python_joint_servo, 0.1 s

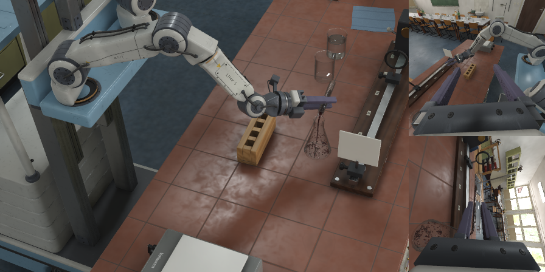R joints -13 62 82 -42 -43 135, 945 84 142, 71 63 -30, 45 -9 89, 18. L joints 65 6 109 52 112 54, 528 297 453, 41 -84 -36, -89 -46 7, 80. Torso joints 760. Camera 1315 -1310 1411, -36 63 -69, 90 42 -8
right.servo_j([-0.229, 1.089, 1.436, -0.726, -0.756, 2.363])
right.gripper.move(0.018)
left.servo_j([1.130, 0.108, 1.905, 0.900, 1.956, 0.935])
left.gripper.move(0.080)
torso.move(0.760)

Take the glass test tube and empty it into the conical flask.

right.servo_j([-0.220, 1.101, 1.434, -0.705, -0.808, 2.469])
right.gripper.move(0.012)
